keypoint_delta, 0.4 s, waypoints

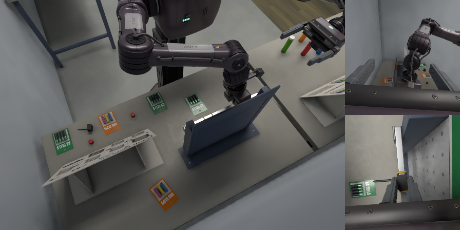R 261 785 439, 28 96 2, 44 -11 -89, 19. L 375 508 472, -89 7 -44, -44 4 90, 110. Base. Camera 1828, 0 90 44, 100 0 0

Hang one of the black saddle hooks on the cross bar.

R500501500503499495499500503 L500500499 B500500500
